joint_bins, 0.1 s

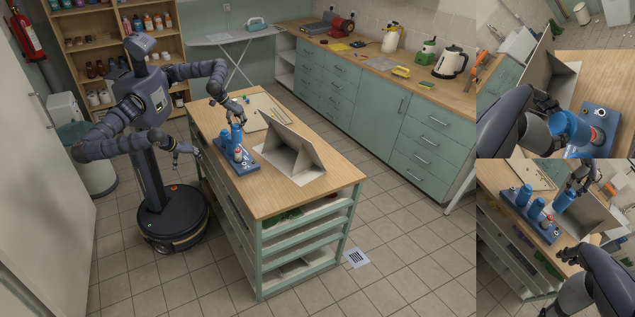R joints 126 89 -115 111 115 -68 -36, 432 -364 1093, 0 0 -100, 56 83 0, 96, tips 15 -12 123, 21 106 124, 4 106 125, -13 107 122, -28 104 102. L joints 100 8 -88 87 63 -91 84, 574 -55 1113, -1 0 -100, -99 -11 1, 30, tips 15 -23 124, 24 -69 126, 6 -68 125, -10 -43 56, -22 -42 51. Torso joints 728. Base. Camera 994 -1260 1930, -26 73 -63, 96 29 -5

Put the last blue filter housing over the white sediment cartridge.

128 128 128 128 128 128 128 255 128 128 128 128 128 128 128 128 128 128 128 128 128 128 128 125 128 126 129 125 130 130 40 128 127 127 128 128 127 128 129 128 128 128 128 128 128 128 128 128 128 128
